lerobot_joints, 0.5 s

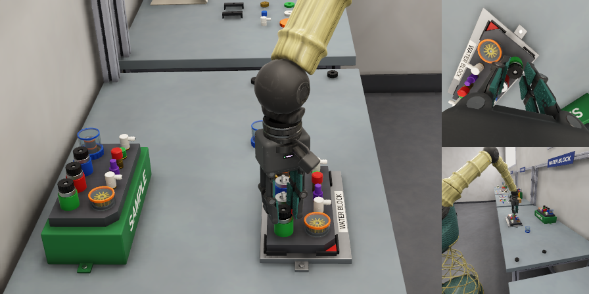R joints 130 -8 18 84 -12 -46 124, 822 22 949, 0 0 -100, 99 -12 0, 31. Torso joints 640. Camera 1275 918 1684, -31 -80 -52, -92 39 -5
{"j1.pos": 129.7, "j2.pos": -8.4, "j3.pos": 18.0, "j4.pos": 84.5, "j5.pos": -12.4, "j6.pos": -45.8, "j7.pos": 123.6, "grip.pos": 27, "t1.pos": 639.9}

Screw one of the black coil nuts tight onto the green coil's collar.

{"j1.pos": 125.7, "j2.pos": 0.8, "j3.pos": 29.6, "j4.pos": 84.5, "j5.pos": -32.2, "j6.pos": -49.9, "j7.pos": 73.2, "grip.pos": 27, "t1.pos": 639.5}
